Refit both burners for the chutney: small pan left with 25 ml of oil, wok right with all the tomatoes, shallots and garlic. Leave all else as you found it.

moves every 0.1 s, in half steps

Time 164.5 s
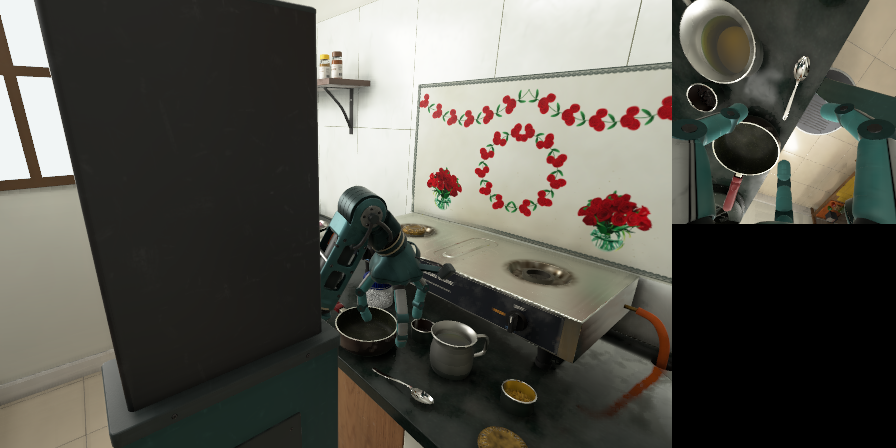C518 R535593390504600499415502448095t500444652i549528653m452528652e478589377

B431500503
B434500502
B437500502
B441500502
B446500502
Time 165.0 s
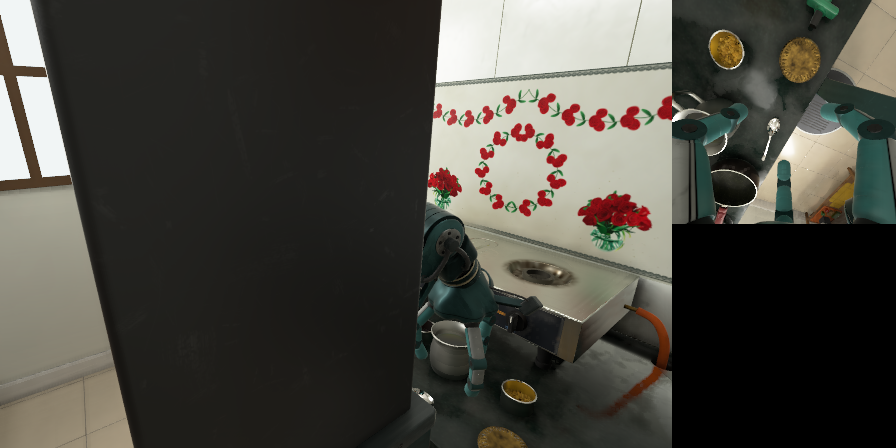C518 R555593363504600499415502447095t500444652i549528653m452528652e498589349

B453500502
B462500502
B470500501
B479500501
B488500500
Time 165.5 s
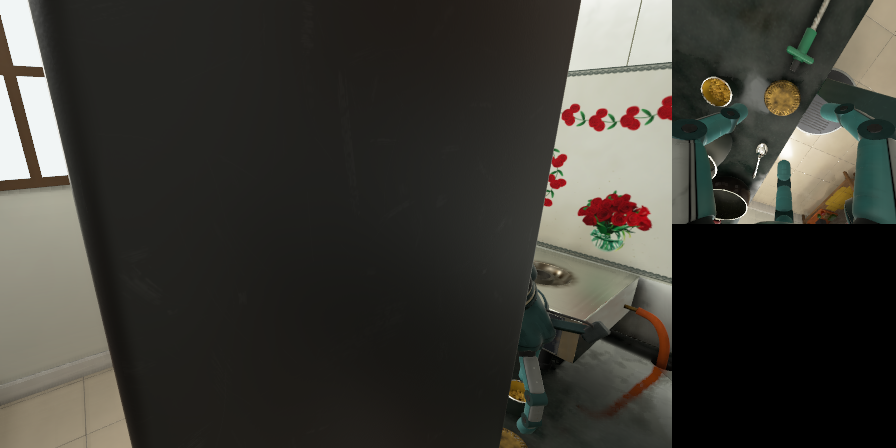C518 R565593349504600499415502447095t500444652i549528653m452528652e510589334

hold
hold
hold
hold
hold
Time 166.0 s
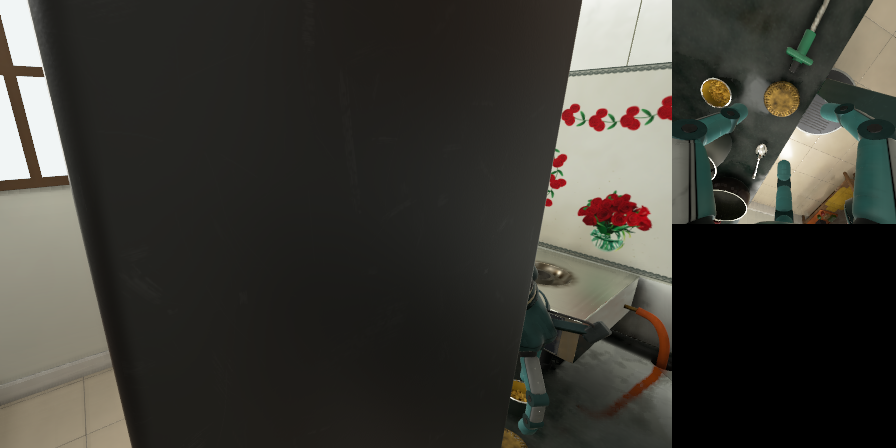C518 R565593349504600499415502447095t500444652i549528653m452528652e510589333

R508518500498504501500
R513540501499506502500
R513566503501508504500
R511580501503508503500
R506580498502508501500
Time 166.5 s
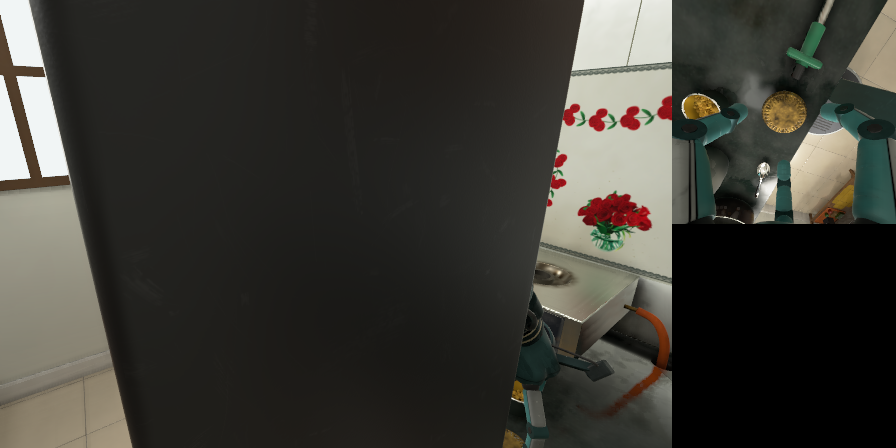C518 R568608349501600499412500452095t500444652i549528653m452528652e504592332

R501566498502506501500
R500550500502504499500
R500538500
R500524500500502500500
R498514501
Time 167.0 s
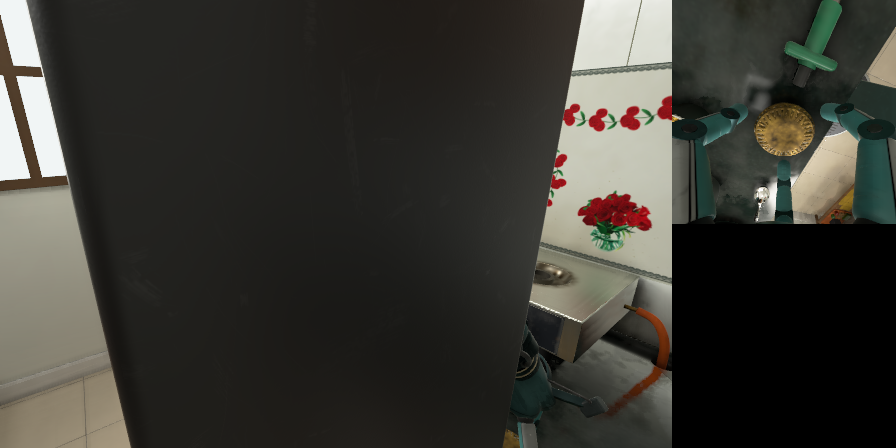C518 R568618349500600500411500455095t500444652i549528653m452528652e496594330

R498506501
R500504500
hold
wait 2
R501498498t500506500i495497500m505497500
R503498497t500511500i490494500m510494500
